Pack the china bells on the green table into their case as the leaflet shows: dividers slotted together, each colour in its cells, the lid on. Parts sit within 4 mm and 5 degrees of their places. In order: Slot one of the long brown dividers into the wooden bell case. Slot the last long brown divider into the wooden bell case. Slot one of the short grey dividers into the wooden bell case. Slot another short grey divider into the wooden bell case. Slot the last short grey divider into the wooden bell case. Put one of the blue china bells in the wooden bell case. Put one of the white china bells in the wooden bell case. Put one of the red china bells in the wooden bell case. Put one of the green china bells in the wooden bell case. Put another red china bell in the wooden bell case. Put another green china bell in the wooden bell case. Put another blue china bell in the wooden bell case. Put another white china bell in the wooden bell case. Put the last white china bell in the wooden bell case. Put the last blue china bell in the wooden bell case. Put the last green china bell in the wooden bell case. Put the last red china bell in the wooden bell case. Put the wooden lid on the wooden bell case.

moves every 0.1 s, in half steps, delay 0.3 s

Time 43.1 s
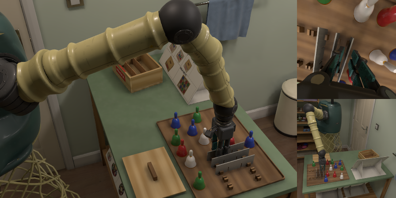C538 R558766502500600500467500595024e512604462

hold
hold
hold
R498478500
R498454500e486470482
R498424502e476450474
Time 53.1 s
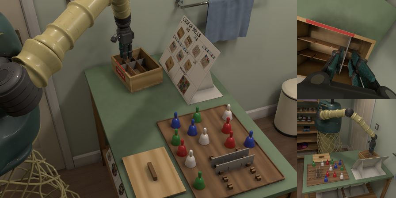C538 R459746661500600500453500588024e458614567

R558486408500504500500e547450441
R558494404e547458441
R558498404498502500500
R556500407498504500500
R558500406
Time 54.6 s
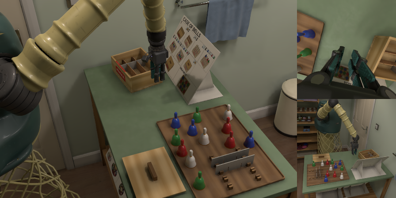C538 R500740593500600501459500591024e486587522

R558500406500502498500e528492427
R556500407500504498500
R556500407
R556500407498502500500
R558498406498502500500e524504417
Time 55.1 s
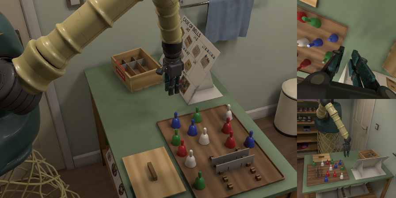C538 R516740567500600500461500592024e495584502

R556500407500504500500e521506414
R556500407e517506417
R556498407498502498500e514506419
R556498408498502498500
R556500407498504500500
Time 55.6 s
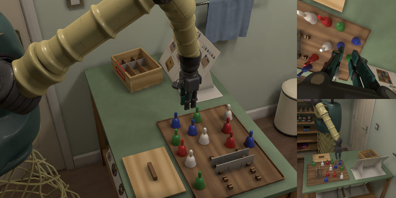C538 R531740542500600501463499593024e501584480

R556500407
R556500407500502500500e506516419
R558502406500502498500e505520417
R554510407e505526425
R553518413500504498500e505530438
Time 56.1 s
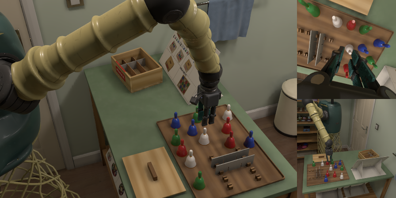C538 R548740514499600500466499594024e504588453

R542532430e509534457
R529540451e514534479
R513534475498500500500
R505518493
R498506500
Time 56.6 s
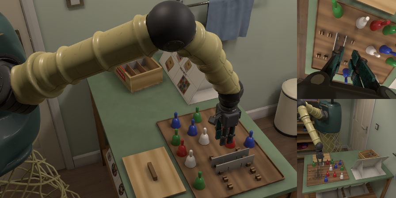C538 R560746493500600501468499595024e507597437

hold
hold
hold
hold
hold
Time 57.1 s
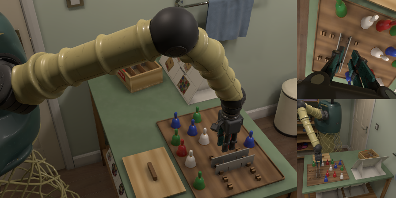C538 R561749492500600500468500595024e508599438

R498498502
hold
R498498502
hold
hold
hold
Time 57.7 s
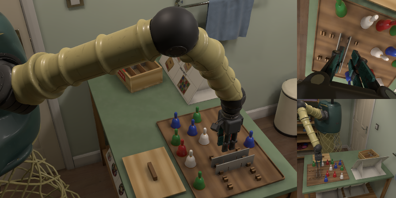C538 R561749492500600500468500595024e508599438

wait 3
R498512500
R498530500
R498552502
R498564502e521540520
R498558500e518536517
R498542500e513528512
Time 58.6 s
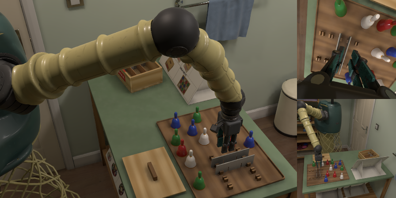C538 R561752492500600500468500595024e509600439

R498524500e508516509
R498510500e505510503
R500502502
hold
hold
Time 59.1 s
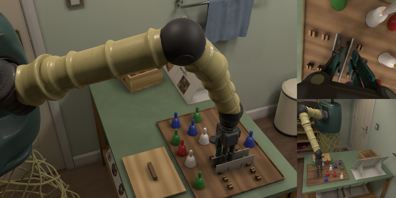C538 R561765493499600500468500595024e513609444

R498498500500500498476
hold
R498498500500500500500
hold
hold
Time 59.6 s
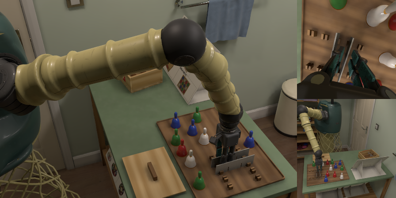C538 R561766493500600500468500595023e513609444

hold
R498478500
R498454500
R498422502e476454472
R493402508e469442468
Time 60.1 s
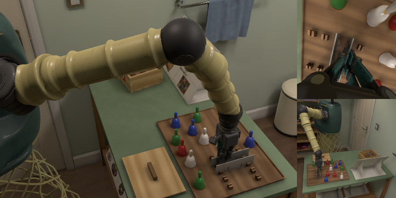C538 R561765493500600500468500595002e513608444

R483400526e467436487
R467414548498498500500e470436512
R452440571e478446539
R442464586500498500500
R437482591502496500500
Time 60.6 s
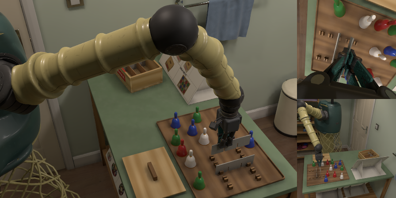C538 R559746495501600501468500595002e506596439

R436492593502496500500e492474577
R438498593502496498500e492480579
R438500593
R436498593502498500500
R436498593502496500500e483484585
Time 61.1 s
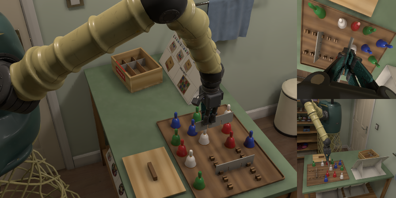C538 R545737517502600500465500594002e502584455

R436498593e481488586
R435500591502498498500e479490584
R436498593502496498500e475492585
R436500593e471494586
R438498593502498500500e470496582
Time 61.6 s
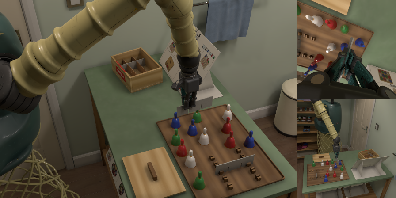C538 R528737541503600501463500593002e497579480

R438498593502496500500e468498580
R437498591e467500576
R435500591502498498500e465504577
R436500593502498498500e463504575
R436498593502496500500e460506574
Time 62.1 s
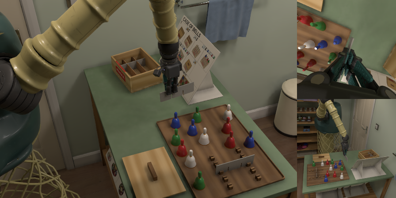C538 R511736567505600502460500592002e489578504

R437498591502496500500e459508570
R437500591502496498500e461510567
R438500593
R436500593502496500500
R435500591502496500500
